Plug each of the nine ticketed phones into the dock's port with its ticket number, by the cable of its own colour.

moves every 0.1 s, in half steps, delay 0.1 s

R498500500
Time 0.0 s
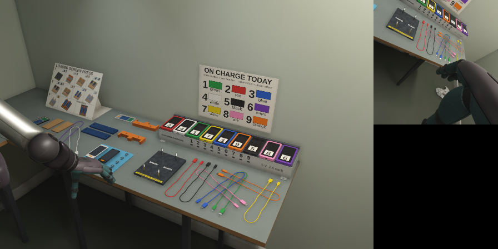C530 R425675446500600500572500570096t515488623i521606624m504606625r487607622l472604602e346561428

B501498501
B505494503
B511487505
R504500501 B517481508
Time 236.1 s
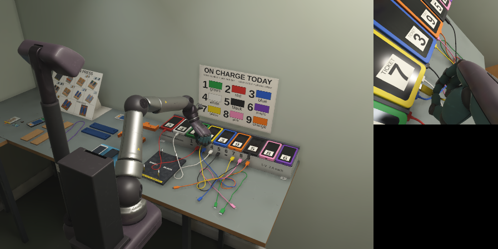C530 R521733593491599490582502443000t516540607i519552609m507544564r490543556l478542551e449654546

R503498505
hold
hold
R505496507
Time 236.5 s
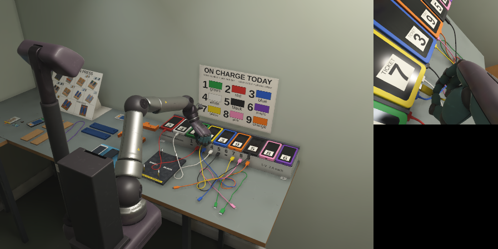C530 R521734593491599490582502443000t516540607i519552609m507544564r490543556l478542551e449654546

R504496509
hold
hold
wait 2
R502496500
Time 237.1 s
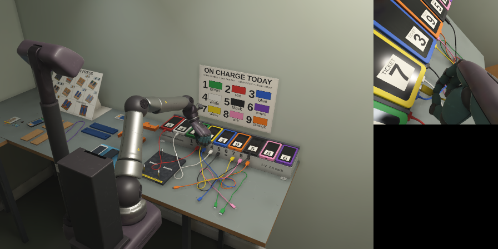C530 R521733593491599490582502443000t516540607i519552609m507544564r490543556l478542551e449655546

R497496491
R493498484
R490500478
hold
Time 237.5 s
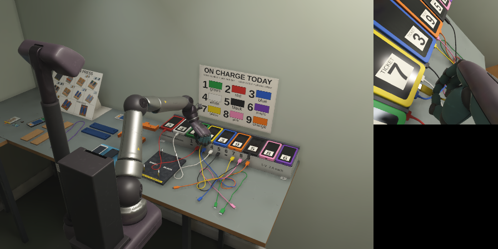C530 R520734592491599490582502443000t516540607i519552609m507544564r490543556l478542551e448653545

hold
hold
hold
R502496502502502500500
R504494509502502502500
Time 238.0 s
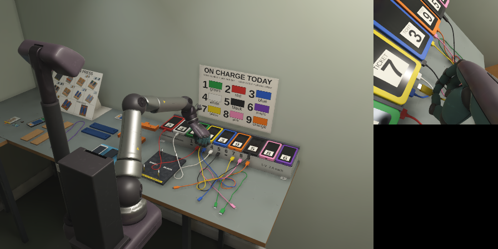C530 R519734591491599490582502443000t516540607i519552609m507544564r490543556l478542551e447652544

R506494513502502502500
R508496514502502502500
R506498511
R507498507
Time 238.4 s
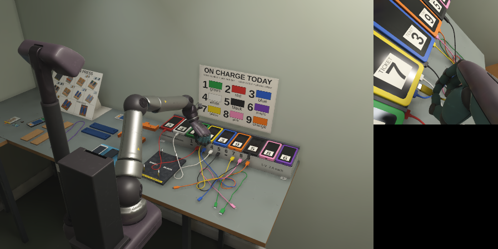C530 R520733593490599491582503442000t516540607i519552609m507544564r490543556l478542551e449653545

R505498505
hold
hold
hold
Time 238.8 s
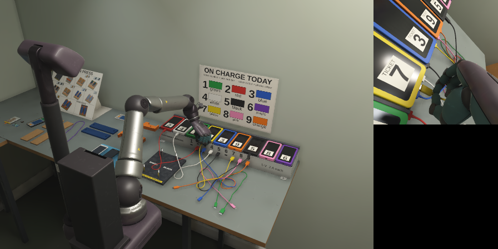C530 R521733594489599491581504442000t516540607i519552609m507544564r490543556l478542551e450654545

R505496505
R506496509
R508496512
R508496514
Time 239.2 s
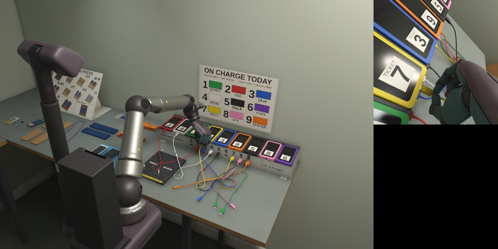C530 R521733595489599491581504442000t516540607i519552609m507544564r490543556l478542551e450655546

hold
hold
R504498503
R502498498
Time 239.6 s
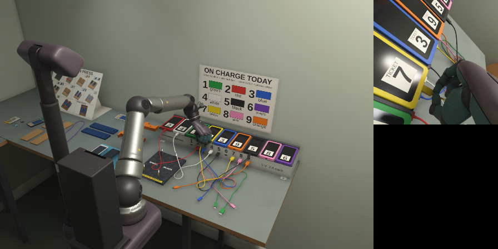C530 R521733595489599491581504442000t516540607i519552609m507544564r490543556l478542551e451655546

hold
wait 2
Rt505523482m500501499
Rt504517488i504485487m500500502r500500501l500499501
Rt502504495i501498495m500497504r501497504l501499503
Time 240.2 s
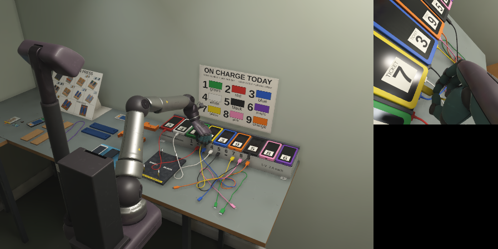C530 R521733595489599491581504442000t516540607i519552609m507545563r490543556l478542551e450655546

Rt501494500i499508498m499499509r500498508l501497506
Rt502491501i499509499r500499507l501498507
Rt502491502i499509501m500501505
Rt501494500i500504501r500500502l500500502
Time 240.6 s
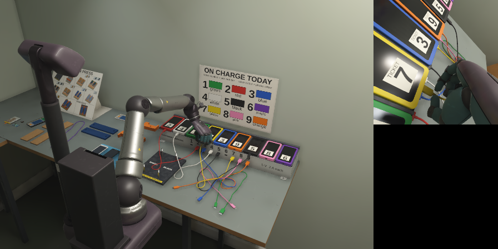C530 R521733596490599492582504442005t518532607i518562607m506544572r490540565l479539559e450655546

Rt500499499i500500501m500500502l500500501
Rt500501499i500499500r500500501
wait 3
R501496496502498498500
R501488496510488490500
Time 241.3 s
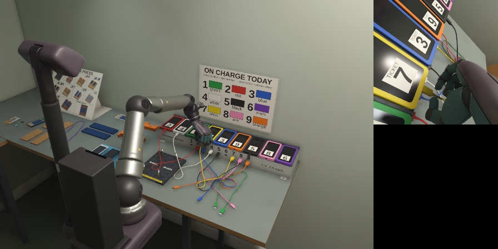C530 R521733595490599492582504442006t518532606i518562608m506544574r490540566l479539560e450655546

R499478492518476481500
R501472484517456483500
R505474472512440490500e472424432
R510482465505430495500
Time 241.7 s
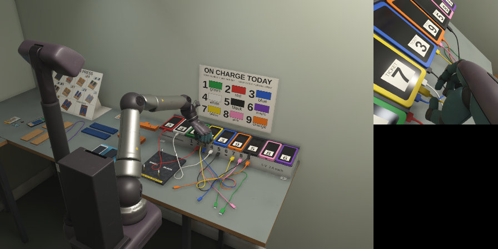C530 R522730594499600499590501457006t518532606i518562608m506544574r490540566l479539560e443645538

R511490463502426498500
R509494463502424500500
R509496461500424500500
R509498459500426500500
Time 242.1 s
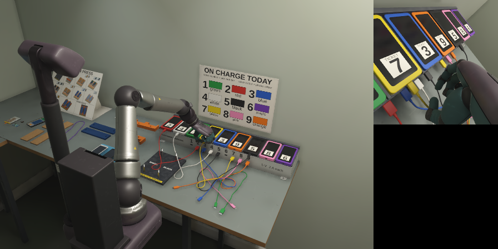C530 R524728589500600500600500499006t518532606i518562608m506544574r490540566l479539560e445633525

R509498461500426498500
R509500461502426500500
R509498461502426500500
R509498461502428500500
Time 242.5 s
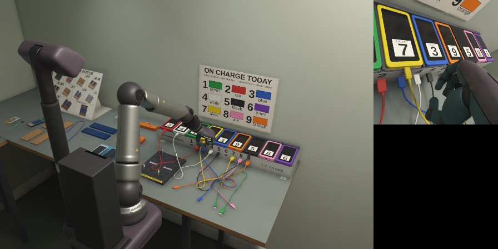C530 R525728582500600499591501542006t518532606i518562608m506544574r490540566l479539560e454626512

R509496463502430500500e585476414
R509496463502432500500e584484416
R511496463502434500500e582492417
R509498459500434500500e580500419
